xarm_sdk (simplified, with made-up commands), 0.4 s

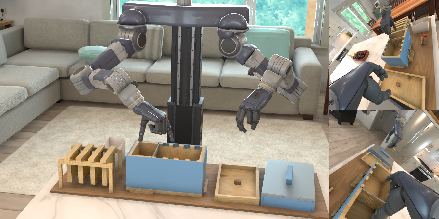R 535 -11 179, 2 8 -100, 0 100 8, 67, tips 15 -9 124, 15 102 125, 6 43 74, -10 40 66, -22 39 59. L 449 297 214, 0 0 -100, -71 70 0, 32, tips 15 -23 124, 24 -70 125, 7 -71 125, -10 -40 66, -22 -39 60. Base. Camera 2057 288 792, -94 -17 -31, -18 98 1
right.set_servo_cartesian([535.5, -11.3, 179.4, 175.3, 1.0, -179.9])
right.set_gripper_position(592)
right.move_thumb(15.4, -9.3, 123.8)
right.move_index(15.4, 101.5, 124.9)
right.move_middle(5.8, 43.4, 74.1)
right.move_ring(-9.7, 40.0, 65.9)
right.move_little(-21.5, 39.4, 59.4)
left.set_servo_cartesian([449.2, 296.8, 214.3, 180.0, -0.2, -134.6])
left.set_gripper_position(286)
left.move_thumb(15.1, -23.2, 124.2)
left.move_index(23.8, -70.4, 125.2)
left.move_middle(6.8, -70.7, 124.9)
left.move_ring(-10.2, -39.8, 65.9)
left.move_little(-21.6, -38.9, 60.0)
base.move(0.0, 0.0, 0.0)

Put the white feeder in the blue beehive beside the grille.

right.set_servo_cartesian([513.8, -44.7, 178.8, 176.0, 0.6, -190.6])
right.set_gripper_position(475)
right.move_thumb(15.5, 0.3, 124.9)
right.move_index(15.4, 90.9, 125.9)
right.move_middle(5.9, 43.3, 74.5)
right.move_ring(-9.8, 40.3, 65.4)
right.move_little(-20.9, 39.4, 58.8)
left.set_servo_cartesian([449.0, 296.7, 214.4, 179.9, -0.1, -134.6])
left.move_thumb(15.3, -23.4, 124.2)
left.move_index(23.8, -70.6, 124.9)
left.move_middle(6.8, -70.8, 124.9)
left.move_ring(-10.3, -39.9, 65.7)
left.move_little(-21.3, -38.9, 60.2)
base.move(0.1, 0.1, 0.0)
